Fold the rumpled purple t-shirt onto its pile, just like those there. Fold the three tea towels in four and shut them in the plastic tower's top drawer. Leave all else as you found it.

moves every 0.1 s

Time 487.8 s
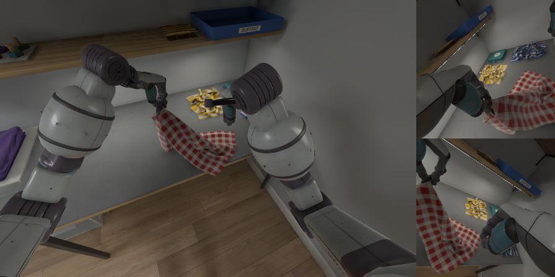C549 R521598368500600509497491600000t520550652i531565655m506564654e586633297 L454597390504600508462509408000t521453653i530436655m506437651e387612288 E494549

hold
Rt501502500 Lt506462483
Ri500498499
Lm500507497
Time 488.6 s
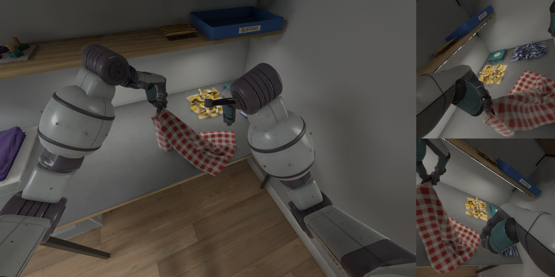C549 R521598368500600509497491600000t520550653i531565655m506563654e585633297 L454597390504600508462509408000t521453653i530435656m506438652e387612287 E494549

hold
Ri499498499
hold
hold
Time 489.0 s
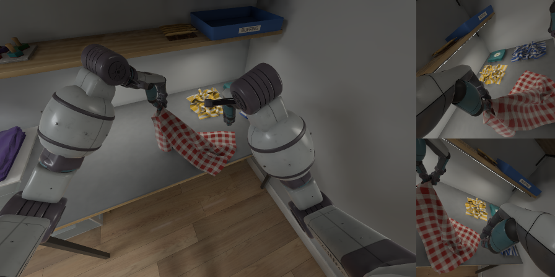C549 R521598368500600509497491600000t520550653i530565654m506563654e585633297 L454597390504600508462509408000t521453653i530435656m506438652e387612287 E494549

Ri500498500
hold
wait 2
Rt501503500i499497499
R500501500i499498499 L499501500
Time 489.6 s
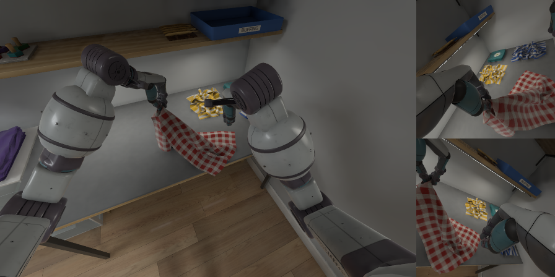C549 R521598368500600509497491600000t520550653i530564655m506563654e585633297 L454597390504600508462509408000t521453653i530435656m506438652e387612287 E494549

R497507499501498500500t501496500i500505500m500507500 L492506503501499500500
R494515498501497500500t501484501i500514501m500514501 L484512507502498499500
R493519497501496500500t501478500i500524500m500526501 L479516508502498499500
R492518497501496500500t500479500m500520500 L479516508503498499500
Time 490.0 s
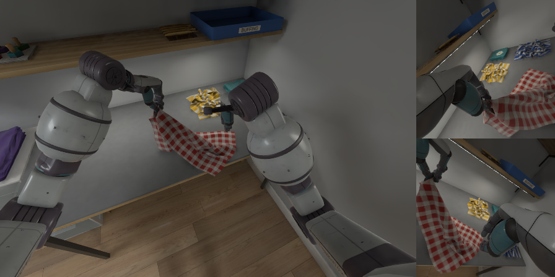C549 R519603367500599510493490599021t521537654i530578655m506578655e587635293 L449601392504599510464511407000t521453653i530435656m506438652e385614283 E494549

R492518497501496501500i500513499m500513499 L479515509503498499500
R493519498502496501500 L480516509502497499500
R494519498502496500500 L480515509503497499500t506462482
R493518498501496500500 L481515508503498499500
